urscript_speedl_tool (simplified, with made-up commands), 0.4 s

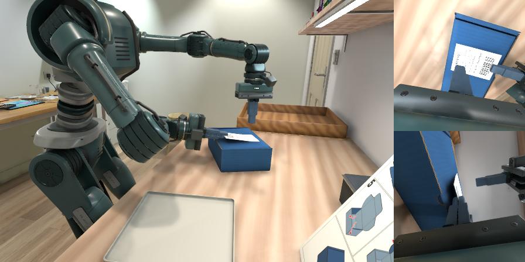R 93 255 837, 98 14 13, 14 -99 4, 0. L 186 205 856, 1 100 -1, -99 1 -14, 0. Base. Camera 345, 1 28 96, 100 -2 0

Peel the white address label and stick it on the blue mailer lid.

right: speedl(in_tool([0.001, 0.000, -0.002, 0.00, 0.01, 0.00]), a=5)
right: rq_move(254)
left: speedl(in_tool([0.006, -0.001, 0.044, 0.01, -0.03, 0.03]), a=5)
left: rq_move(252)
set_base([0.000, 0.000, 0.000])
